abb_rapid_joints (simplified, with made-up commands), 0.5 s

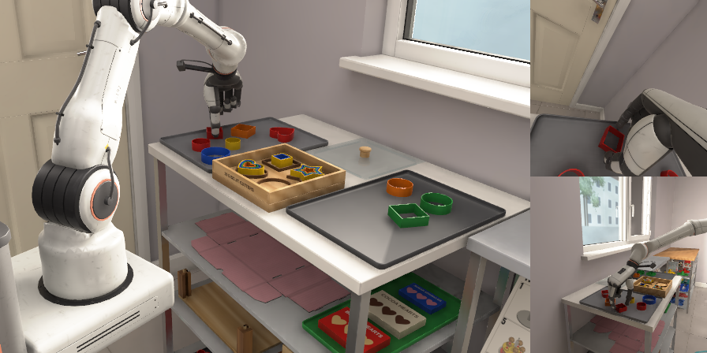R joints -15 24 91 23 42 -64, 690 268 888, 1 2 -100, 69 72 3, 34, tips 21 28 176, 21 105 178, 9 62 105, -14 57 93, -31 55 85. Torso joints 384. Base. Camera -435 -804 1391, 72 57 -39, 63 -78 3
MoveAbsJ [-15.3,23.9,90.8,22.7,41.5,-63.7], v10, fine, tool0;
g_MoveTo 34.2;
Set_thumb [21.4,28.0,176.4];
Set_index [21.4,104.8,177.9];
Set_middle [9.1,62.2,105.5];
Set_ring [-14.0,56.9,93.5];
Set_little [-30.6,55.1,84.6];
Set_torso [384.4];
Set_base [0.0,0.0,0.0];

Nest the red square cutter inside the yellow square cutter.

MoveAbsJ [-15.3,24.1,91.3,23.5,40.8,-64.2], v10, fine, tool0;
g_MoveTo 33.5;
Set_thumb [21.4,30.4,176.4];
Set_index [21.4,102.9,177.9];
Set_middle [9.0,62.4,105.1];
Set_ring [-14.1,56.9,93.5];
Set_little [-30.1,55.5,84.4];
Set_base [-0.1,0.0,0.0];
